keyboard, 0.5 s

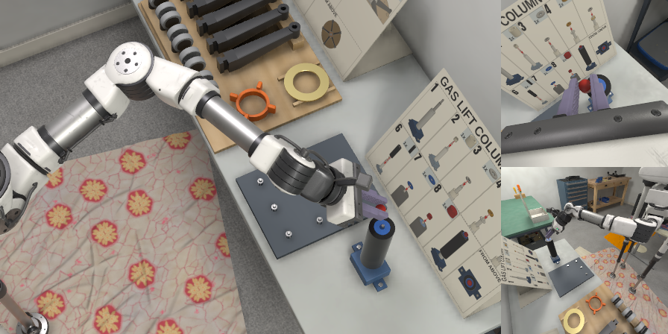R 224 1420 643, 75 66 -1, -2 0 -100, 19. Base. Camera 1682, -1 89 46, 100 1 0

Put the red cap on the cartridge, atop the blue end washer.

> d5 f15 s16 x19
